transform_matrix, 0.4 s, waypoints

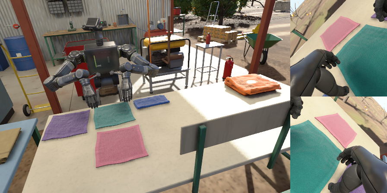R 534 -112 903, 1 3 -100, 97 22 2, 65, tips 15 7 124, 21 87 125, 4 87 125, -13 87 122, -28 89 109. L 530 108 902, 1 -2 -100, -98 19 -2, 64, tips 15 -7 125, 21 -86 125, 4 -87 125, -12 -87 122, -28 -89 109. Base. Camera 1653 -6 1516, -85 20 -48, 26 96 -6
right matrix: -0.223 0.975 0.014 0.534 0.974 0.223 0.028 -0.112 0.024 0.020 -1.000 0.903; gripper: 0.065; thumb: 0.015 0.007 0.124; index: 0.021 0.087 0.125; middle: 0.004 0.087 0.125; ring: -0.013 0.087 0.122; little: -0.028 0.089 0.109
left matrix: -0.194 -0.981 0.013 0.530 -0.981 0.194 -0.024 0.108 0.021 -0.017 -1.000 0.902; gripper: 0.064; thumb: 0.015 -0.007 0.125; index: 0.021 -0.086 0.125; middle: 0.004 -0.087 0.125; ring: -0.012 -0.087 0.122; little: -0.028 -0.089 0.109
base: 0.000 0.000 0.000

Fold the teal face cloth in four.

right matrix: -0.240 0.971 0.015 0.561 0.971 0.240 0.005 -0.114 0.001 0.015 -1.000 0.816; thumb: 0.015 0.007 0.125; index: 0.021 0.086 0.125
left matrix: -0.175 -0.984 0.015 0.554 -0.985 0.175 -0.003 0.109 0.000 -0.016 -1.000 0.816
